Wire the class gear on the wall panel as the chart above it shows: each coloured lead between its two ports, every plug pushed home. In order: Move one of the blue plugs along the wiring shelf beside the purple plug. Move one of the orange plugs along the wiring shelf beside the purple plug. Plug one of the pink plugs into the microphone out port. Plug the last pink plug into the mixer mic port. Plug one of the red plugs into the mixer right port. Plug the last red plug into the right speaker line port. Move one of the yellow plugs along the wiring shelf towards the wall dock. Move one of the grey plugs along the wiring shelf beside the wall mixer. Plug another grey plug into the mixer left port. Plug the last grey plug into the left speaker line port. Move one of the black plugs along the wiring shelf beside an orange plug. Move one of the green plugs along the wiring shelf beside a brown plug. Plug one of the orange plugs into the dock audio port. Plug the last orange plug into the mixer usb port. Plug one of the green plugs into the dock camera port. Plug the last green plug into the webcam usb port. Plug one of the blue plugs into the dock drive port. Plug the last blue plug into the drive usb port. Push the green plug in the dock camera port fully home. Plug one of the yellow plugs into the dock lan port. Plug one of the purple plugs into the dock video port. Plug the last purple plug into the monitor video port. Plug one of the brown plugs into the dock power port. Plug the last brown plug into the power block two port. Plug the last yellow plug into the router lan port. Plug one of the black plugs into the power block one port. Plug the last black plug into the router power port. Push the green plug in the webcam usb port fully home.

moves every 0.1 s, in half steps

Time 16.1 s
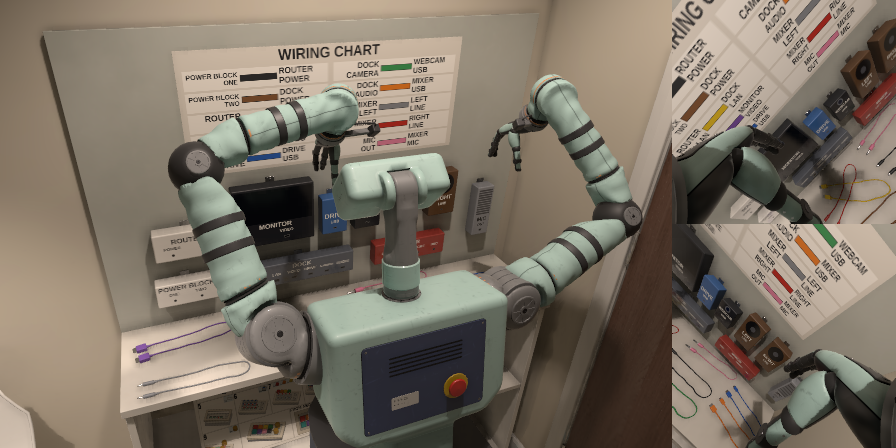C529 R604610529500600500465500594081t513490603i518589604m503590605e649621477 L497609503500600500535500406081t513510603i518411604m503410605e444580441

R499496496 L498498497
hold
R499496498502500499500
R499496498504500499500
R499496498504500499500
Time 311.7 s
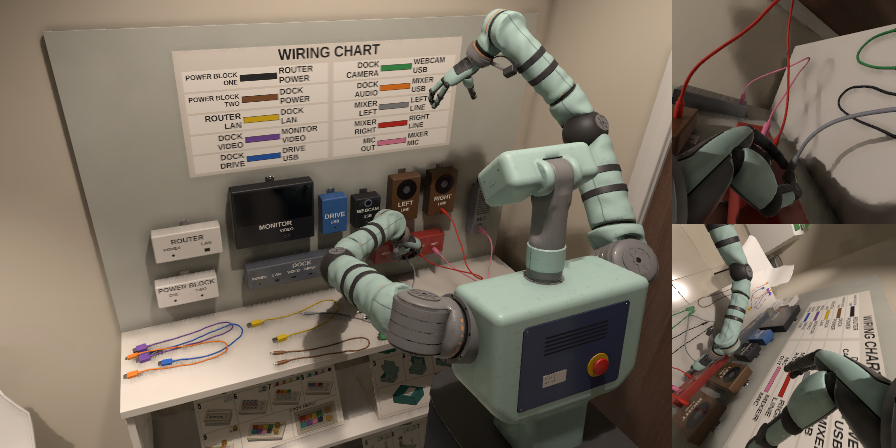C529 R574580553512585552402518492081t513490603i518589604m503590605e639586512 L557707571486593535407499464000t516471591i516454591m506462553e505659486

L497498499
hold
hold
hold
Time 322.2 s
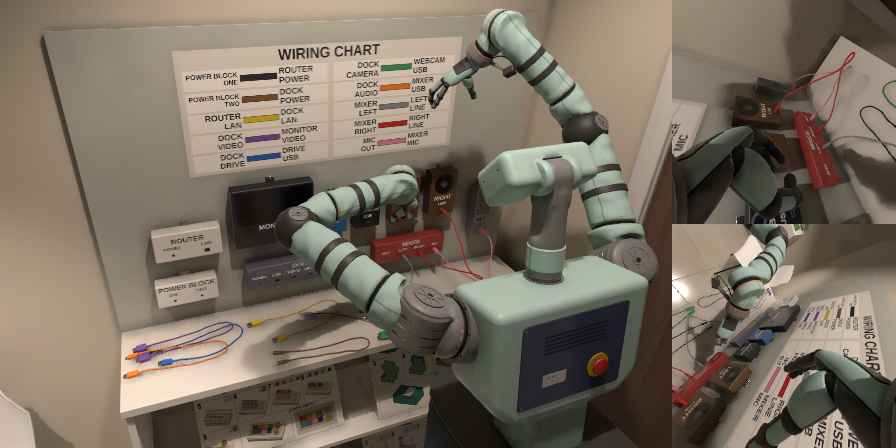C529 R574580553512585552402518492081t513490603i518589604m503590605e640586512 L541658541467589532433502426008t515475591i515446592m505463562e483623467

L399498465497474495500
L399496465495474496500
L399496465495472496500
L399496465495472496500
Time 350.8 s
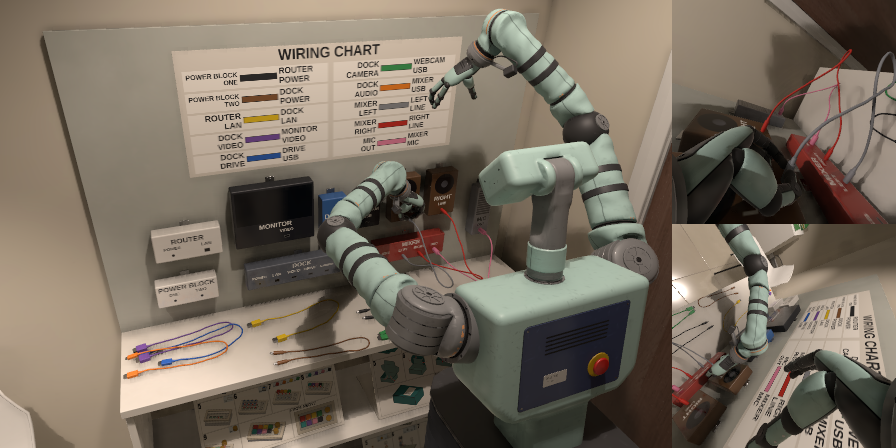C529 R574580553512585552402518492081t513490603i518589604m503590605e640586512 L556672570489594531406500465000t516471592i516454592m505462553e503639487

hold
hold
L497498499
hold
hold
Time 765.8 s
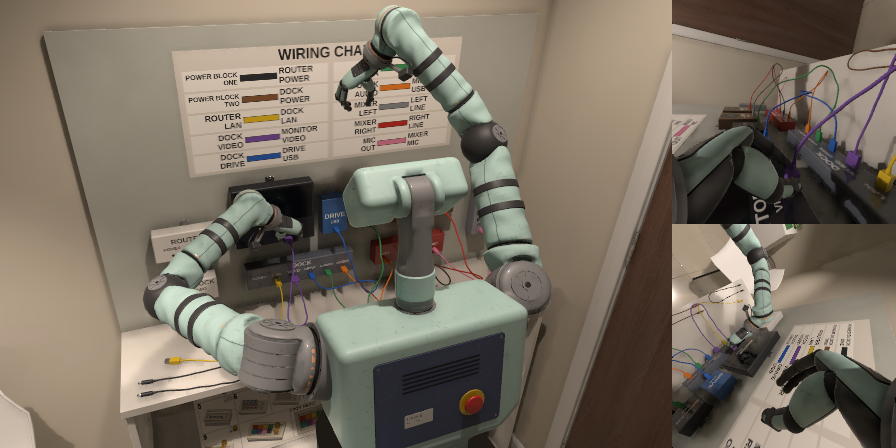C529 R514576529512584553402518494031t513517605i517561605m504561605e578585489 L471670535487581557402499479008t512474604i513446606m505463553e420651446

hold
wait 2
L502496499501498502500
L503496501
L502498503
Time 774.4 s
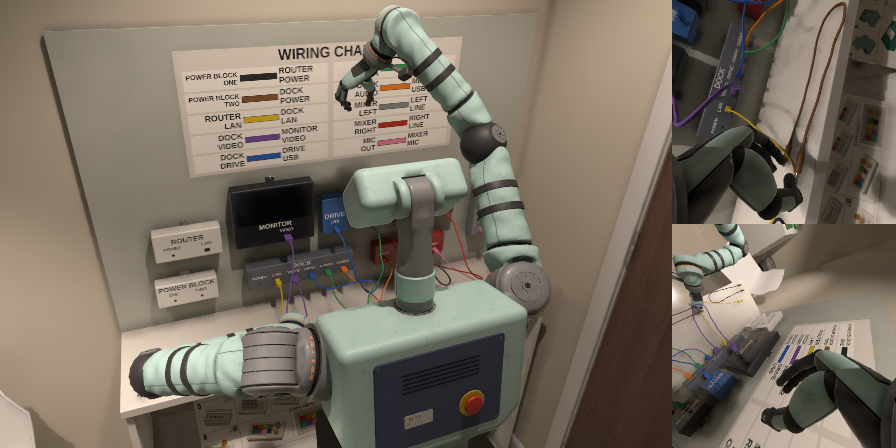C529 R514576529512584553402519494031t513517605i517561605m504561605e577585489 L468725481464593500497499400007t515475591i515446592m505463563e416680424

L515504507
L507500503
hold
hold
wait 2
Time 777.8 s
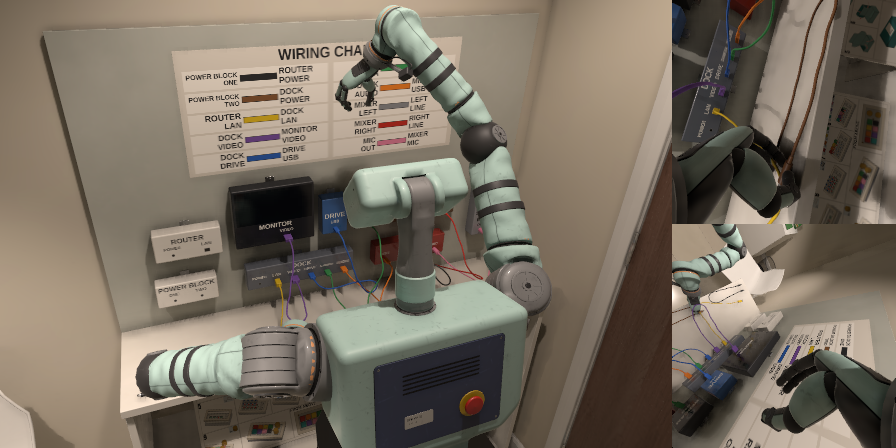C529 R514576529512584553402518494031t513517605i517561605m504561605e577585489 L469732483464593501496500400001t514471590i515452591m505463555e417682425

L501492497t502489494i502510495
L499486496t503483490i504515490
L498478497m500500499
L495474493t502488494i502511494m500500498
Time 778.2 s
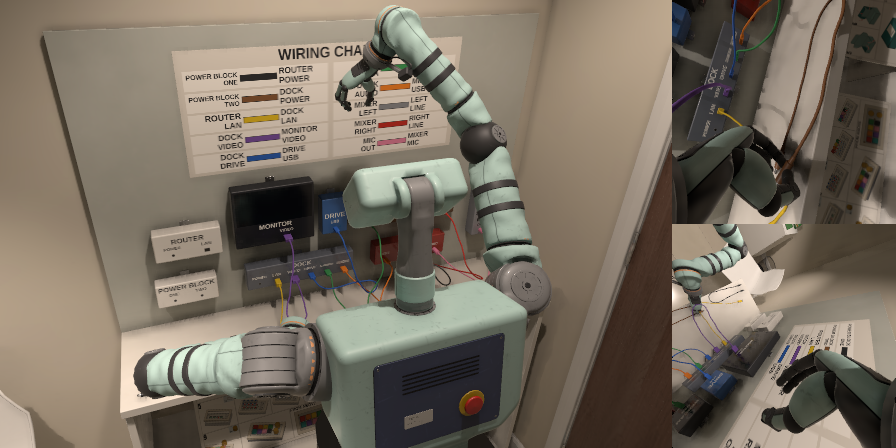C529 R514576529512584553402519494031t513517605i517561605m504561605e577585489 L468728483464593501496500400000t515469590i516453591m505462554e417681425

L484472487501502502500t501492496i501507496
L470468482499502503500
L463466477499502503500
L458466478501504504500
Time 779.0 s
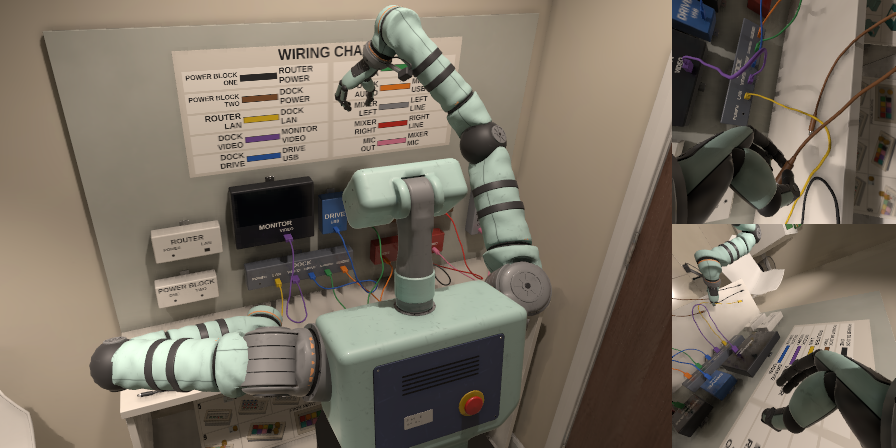C529 R514576529512584553402519494031t513517605i517561605m504561605e577585489 L450715479458591505490500401000t515470590i515453591m505462553e406663413

L451466514500506507500
L451466514501506509500t502491496i502509496
L453468513501508509500
L459472511502508506500t501492496i501508496
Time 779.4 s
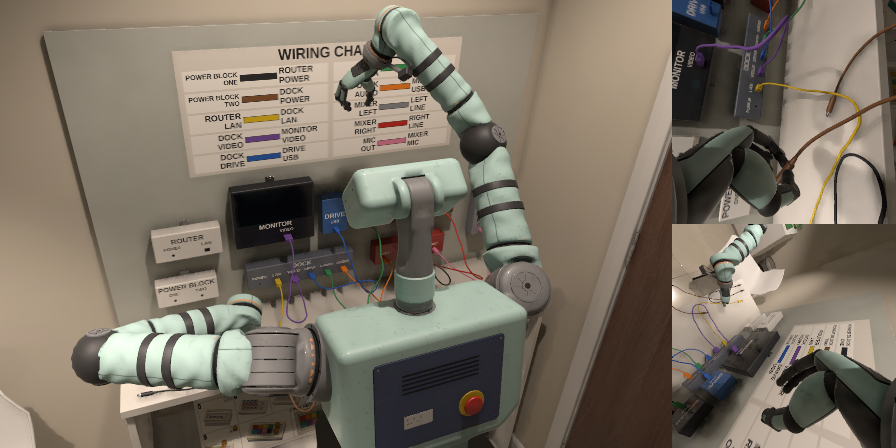C529 R514576529512584553402519494031t513517605i517561605m504561605e577585489 L439709482453588508484500401000t515470590i517453592m505462553e403653407

L477480506501504504500
L494490502
hold
hold
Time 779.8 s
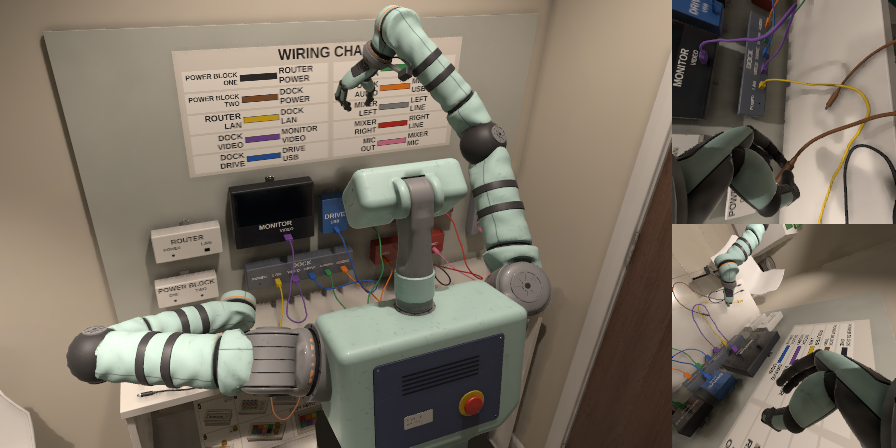C529 R514576529512584553402519494031t513517605i517561605m504561605e577585489 L436707483452587508483500401000t514470590i515453592m505462553e402650405

hold
hold
hold
hold
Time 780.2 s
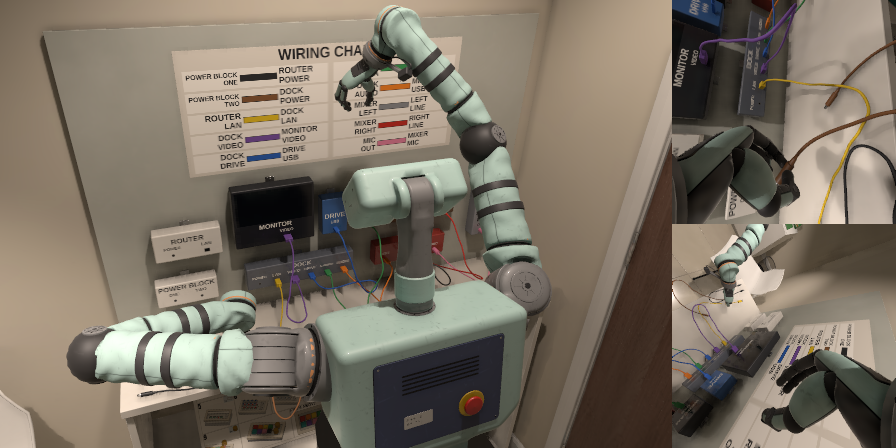C529 R514576529512584553402519494031t513517605i517561605m504561605e577585489 L436707483452587508483500401000t514470590i515453592m505462553e402650405

hold
hold
hold
hold
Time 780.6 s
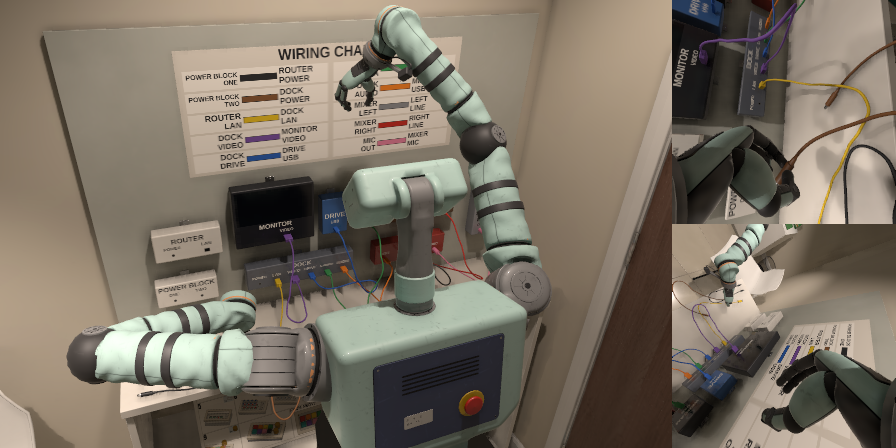C529 R514576529512584553402519494031t513517605i517561605m504561605e577585489 L437707483452587508483500401000t514470590i515453592m505462553e402650405

hold
hold
hold
hold
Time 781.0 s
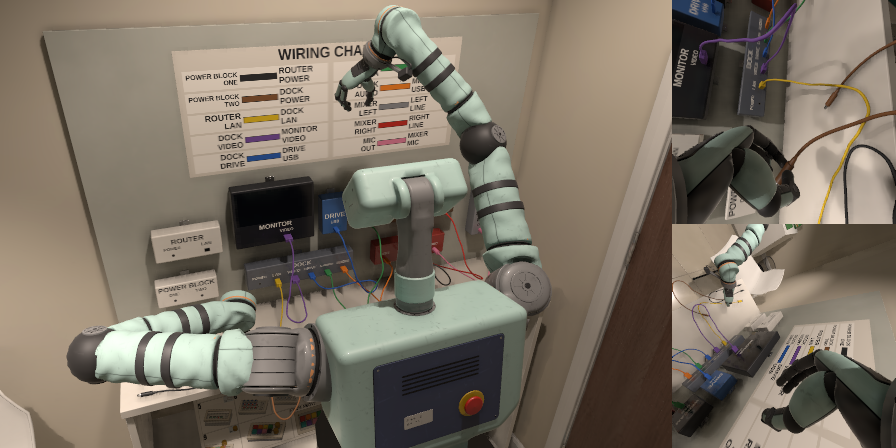C529 R514576529512584553402519494031t513517605i517561605m504561605e577585489 L437707483452587508483500401000t514470590i515453592m505462553e402650405

L495472503502504503500
L487444509502508506500
L481426511501510509500
L479416512502512511500
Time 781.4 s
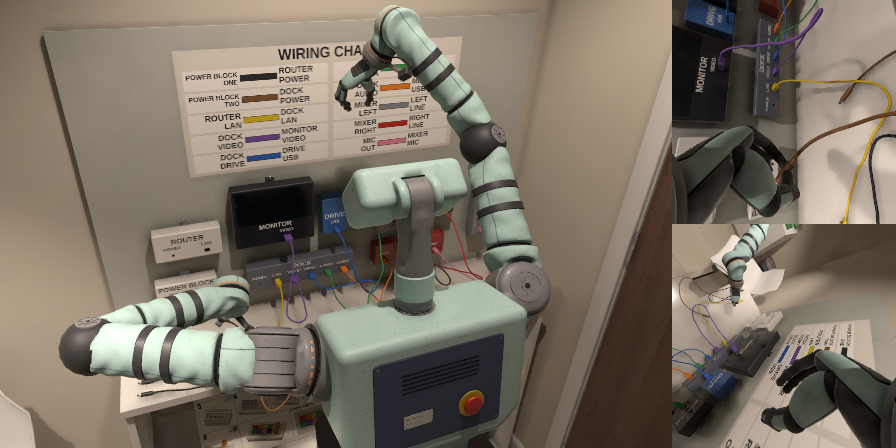C529 R514576529512584553402519494031t513517605i517561605m504561605e577585489 L433697485449585512478500402000t514470590i515453592m505462553e402643403

L477412513504512512500
L476410514504512512500t503490495i502509494
L476410514504510512500t503488494i502511493
L477412513504508512500t503486492i503513491
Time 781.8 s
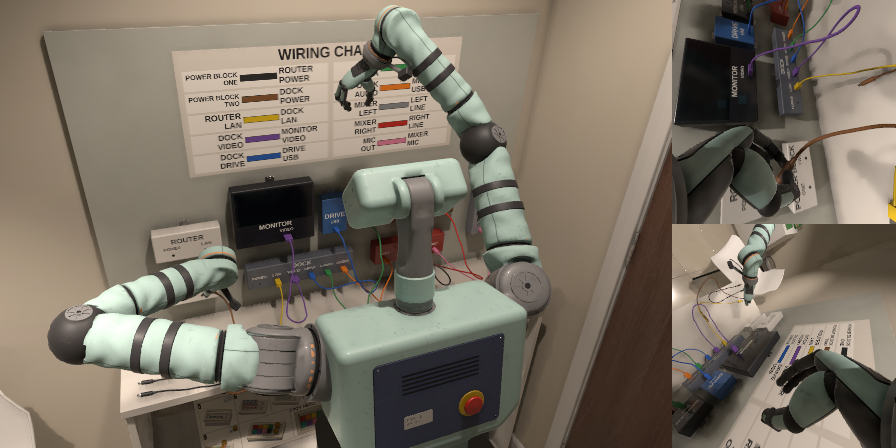C529 R514576529512584553402519494031t513517605i517561605m504561605e577585489 L428678488443580519469500405000t515470590i516453591m505462553e403633398

L476410511504504512500t503484491i503514490
L477410509504502512500t503483490i502516489
L477412509504502512500t503482489i503516488
L477410509505500511500
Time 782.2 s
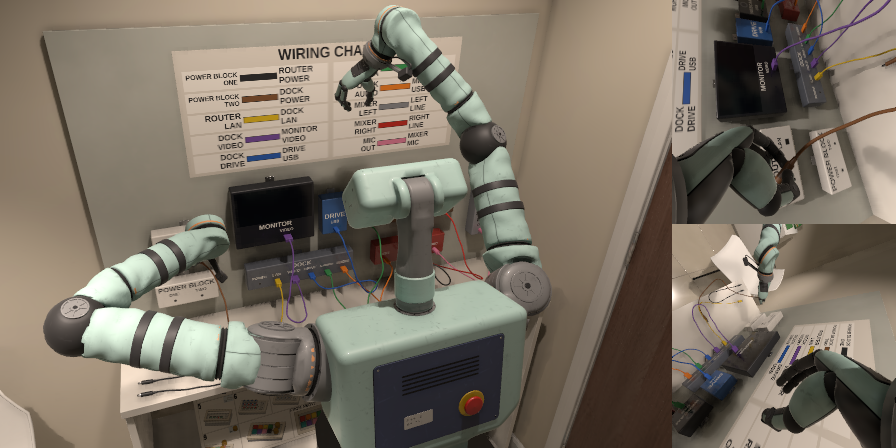C529 R514576529512584553402519494031t513517605i517561605m504561605e577585489 L422659491437574522466500406000t515469590i516453591m505462553e404627396

L476410507505500511500
L473412506504500512500
L467416505504498512500e505482507
L459420504505498511500
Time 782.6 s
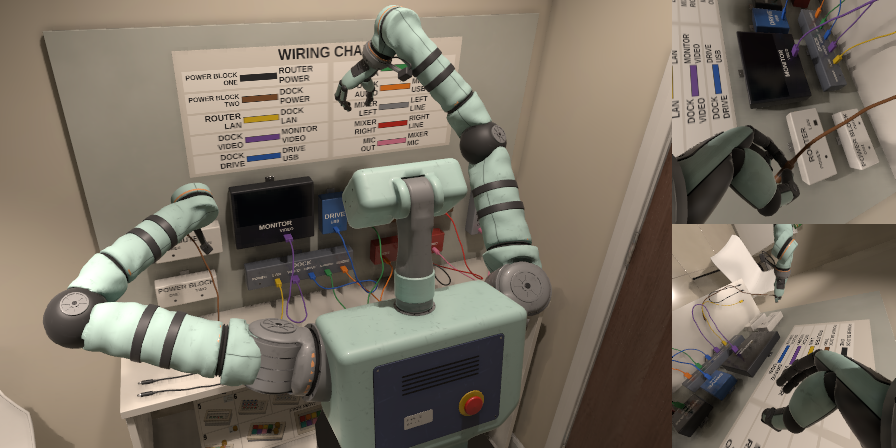C529 R514576529512584553402519494031t513517605i517561605m504561605e577585489 L415640493431568524467500406000t514469590i516453591m505462553e405623396

L451422502504498509500
L446428499503496508500
L444434497503496508500
L447440497503496508500
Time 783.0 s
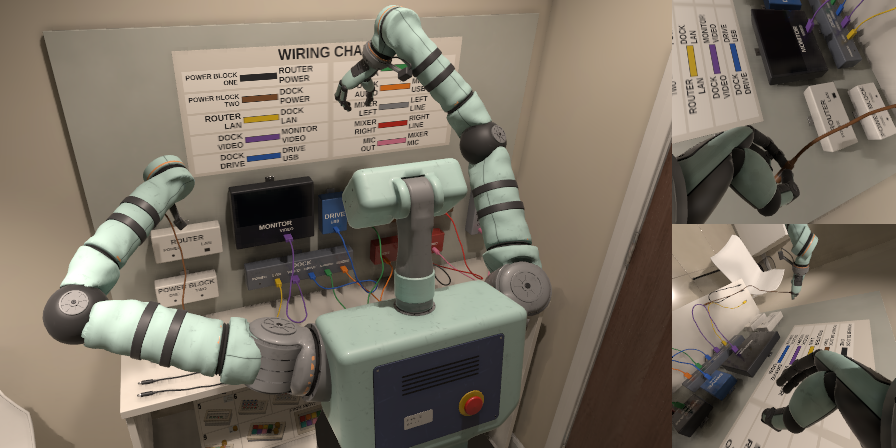C529 R514576529512584553402519494031t513517605i517561605m504561605e577585489 L401623493426563524469500405000t514469590i516453591m505462553e406621396

L452456497502494506500
L453474496502494503500
L455482495502494503500
L455482495501494504500
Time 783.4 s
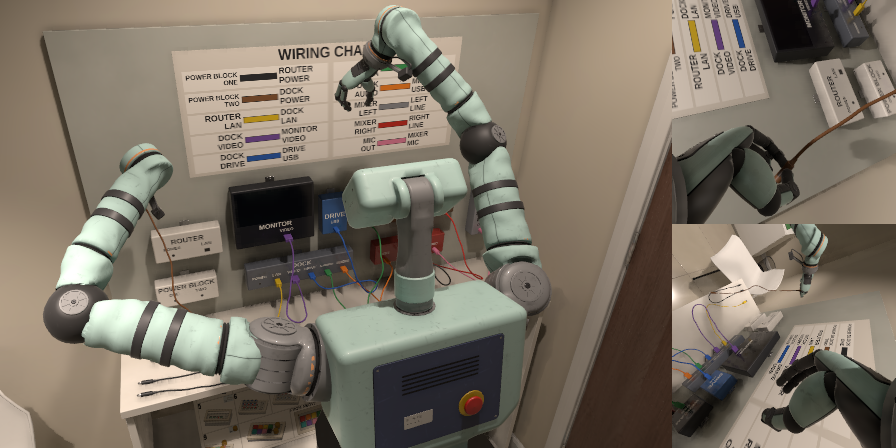C529 R514576529512584553402519494031t513517605i517561605m504561605e577585489 L389617492424561521473500404000t514469590i516453591m505462553e406620396

L455482495501494504500
L455482495
L454482493501494502500
L457482493501494502500
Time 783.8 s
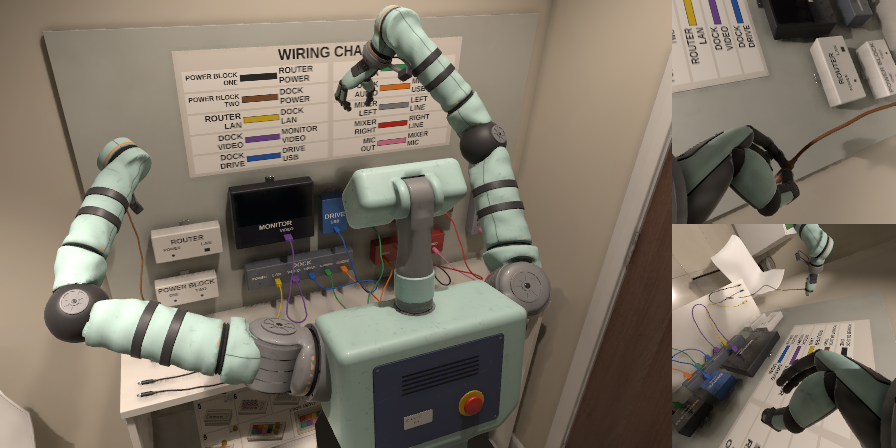C529 R514576529512584553402519494031t513517605i517561605m504561605e578585489 L380614491422560519476500403000t514469590i516453591m505462553e406621397

L457482493499494503500
L454482493501494504500
L454482493502496503500
L457482493501496502500t504483490
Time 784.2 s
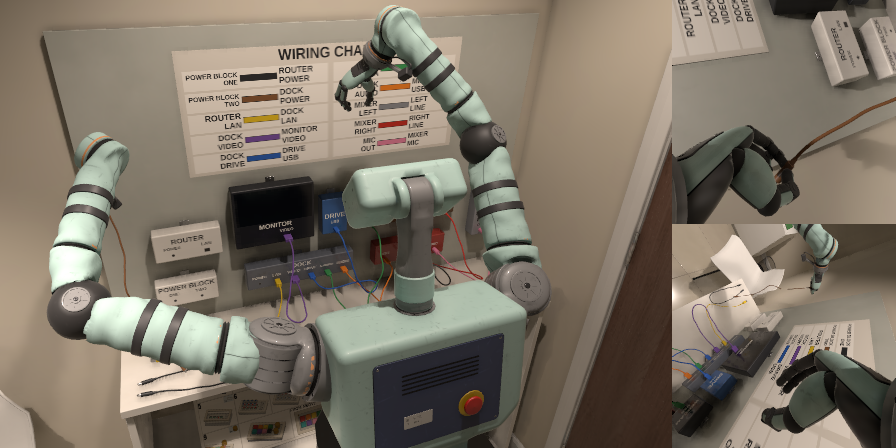C529 R514576529512584553402519494031t513517605i517561605m504561605e578585489 L367611490421559516480500402000t514469590i516453591m505462553e406621399

L457482493499494503500
L457484493501496504500
L465486495502498503500
L474488494501496502500
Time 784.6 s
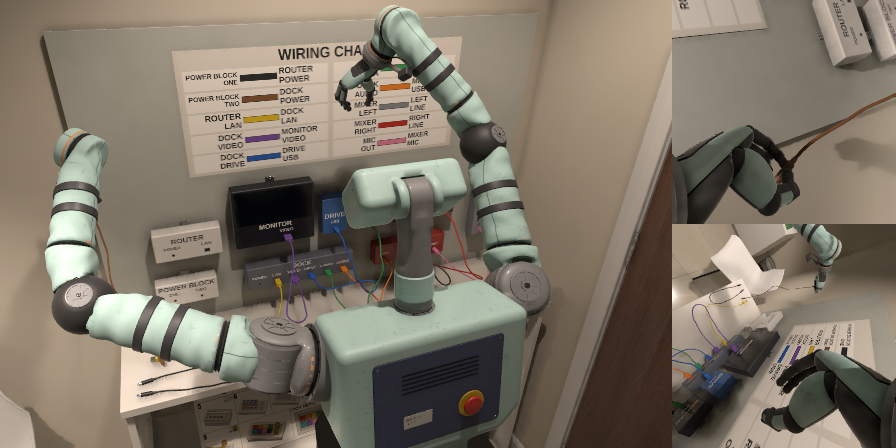C529 R514576529512584553402519494031t513517605i517561605m504561605e578585489 L359609489420558514482500402000t515469590i516453591m505462553e406621402

L487490495
Lt503485491i503515489
Lt503489494i502512492
Lt502493497i501508495m500499499
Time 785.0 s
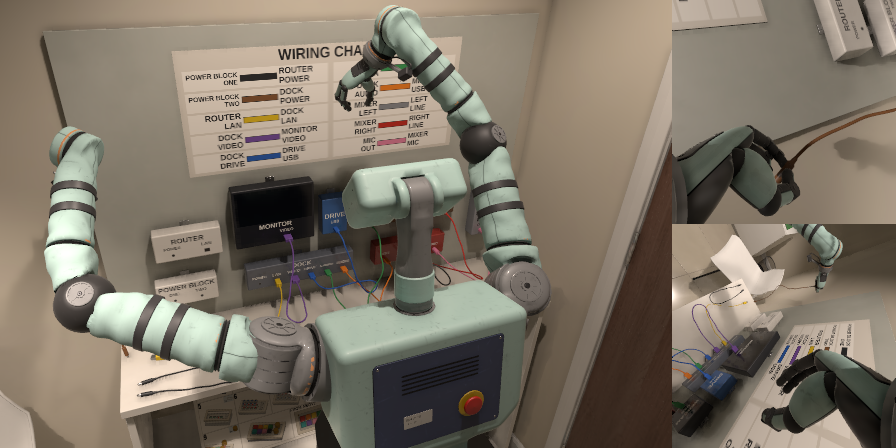C529 R514576529512584553402519494031t513517605i517561605m504561605e578585489 L356608489420558513484500401000t515469590i516453591m505462553e406621403

hold
Lt502493497
Lm500500501
hold
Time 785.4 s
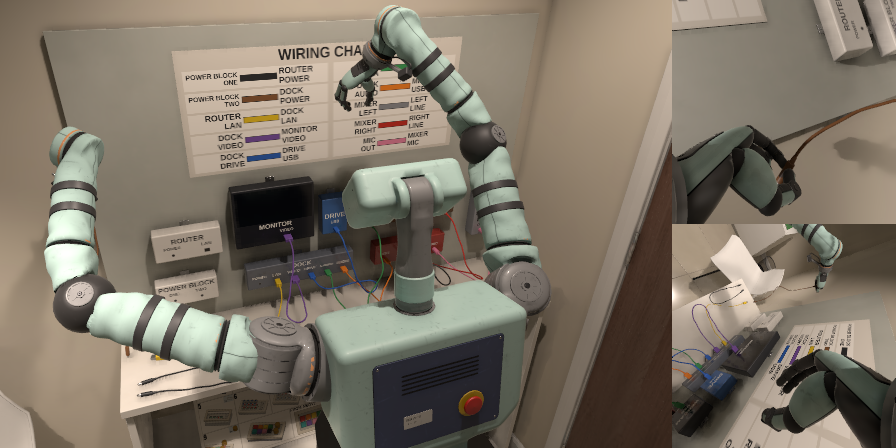C529 R514576529512584553402519494031t513517605i517561605m504561605e578585489 L356608489419558513484500401000t516470591i515453591m505461552e406621403

hold
hold
hold
L515500504
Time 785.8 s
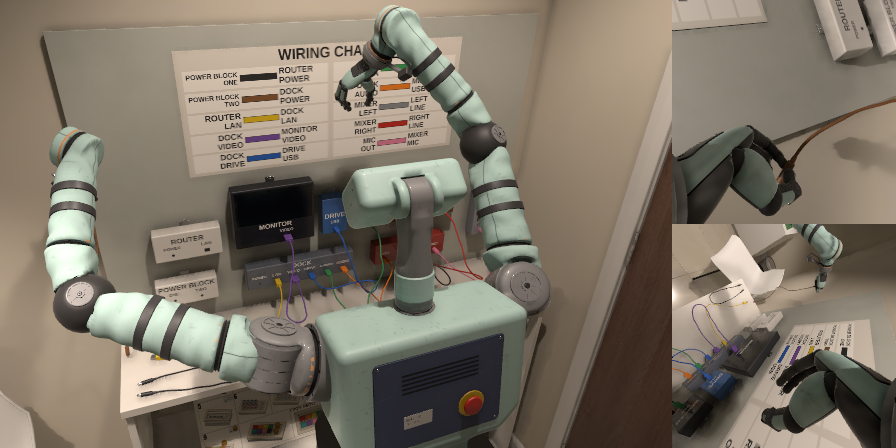C529 R514576529512584553402519494031t513517605i517561605m504561605e578585489 L356608489419558513484500401000t516470591i515453591m505462553e406621403

L528506510499500498500
L542514515499502496500
L554520519498502494500
L565530521497504492500t501491496i502509495
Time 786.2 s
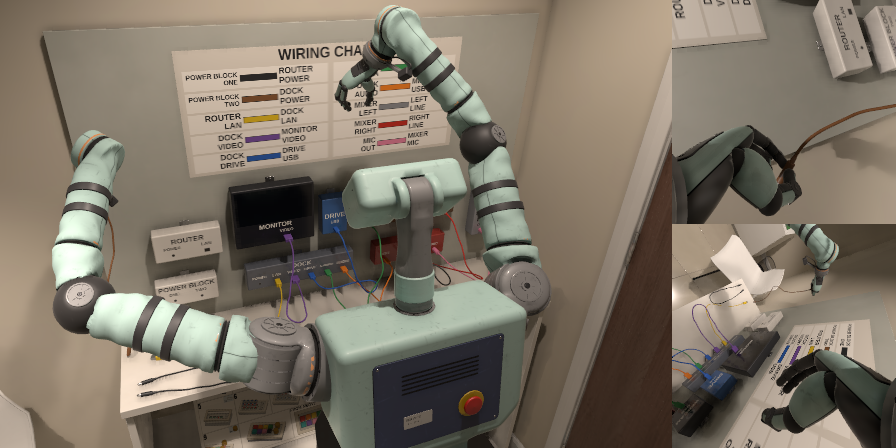C529 R514576529512584553402519494031t513517605i517561605m504561605e578585489 L366613493421560513483500401000t516470591i516453591m505462553e405622403

L574540522499508491500t501489494i502510493
L575544521499508491500t501487493i503512492e499502496
L575546521498510489500t501485492i502514490
L574546519498512489500t502484491i502515489
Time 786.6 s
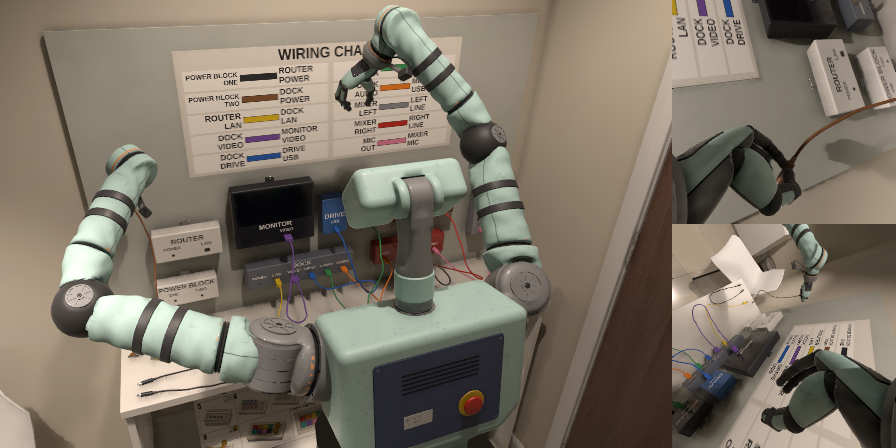C529 R514576529512584553402519494031t513517605i517561605m504561605e578585489 L383624498427566518476500403000t516470591i516453591m505462553e405623402

L573550518498514489500t502482489i504516488
L573550518498516489500
L571550519496518491500
L570552517496518491500
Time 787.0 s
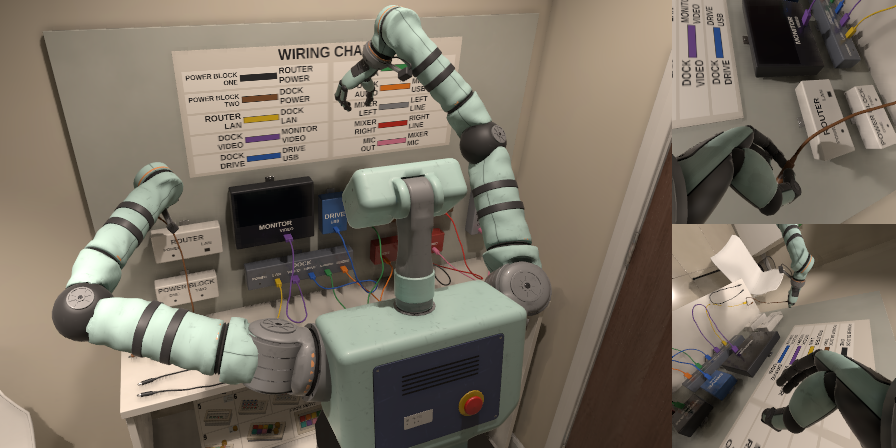C529 R514576529512584553402519494031t513517605i517561605m504561605e577585489 L398636503434571524465499406000t516469590i516453591m505462553e405625402

L570554517496520491500
L570556517496522491500
L569554516495524489500
L566556515493528490500
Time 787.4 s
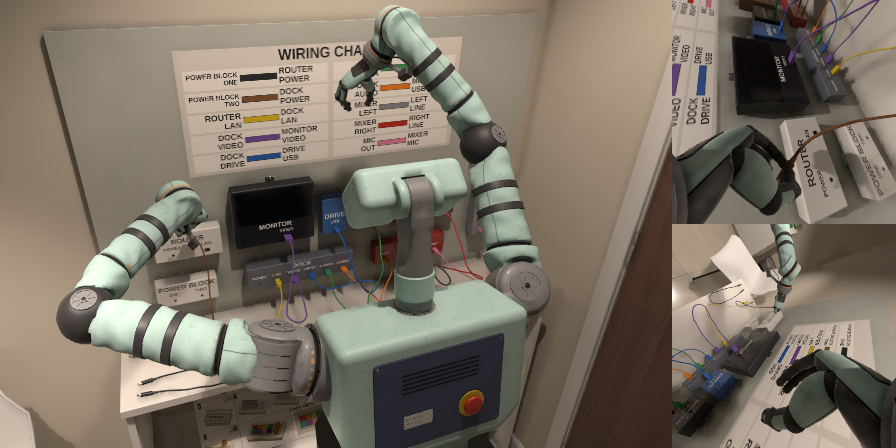C529 R514576529512584553402519494031t513517605i517561605m504561605e577585489 L414649507444576532449499414000t516469590i516453591m505462553e404629405

L565558516493530490500
L566558515492530488500
L566556515492530488500
L565558516492532488500
